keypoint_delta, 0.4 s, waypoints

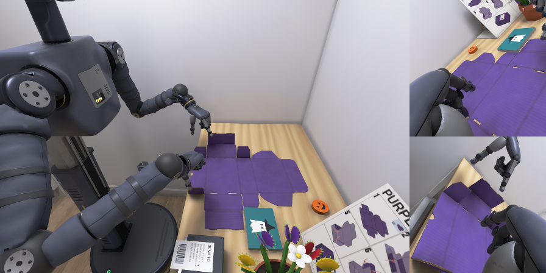R -64 517 506, 21 96 17, 17 -21 96, 71, tips 15 -12 123, 16 105 124, 6 43 74, -10 40 66, -21 39 60. L -36 506 750, 11 96 -26, -79 24 56, 71, tips 15 12 123, 16 -104 124, 6 -44 75, -10 -40 66, -21 -39 60. Base. Camera 660, -2 57 82, 100 4 0

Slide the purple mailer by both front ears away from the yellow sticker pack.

R501500500504495526495506475t500518502i500482502m500500500r500500500l500500500 L499501500519496492480506510t499483501i499513501m500500500r500500500l500500500 B500500500
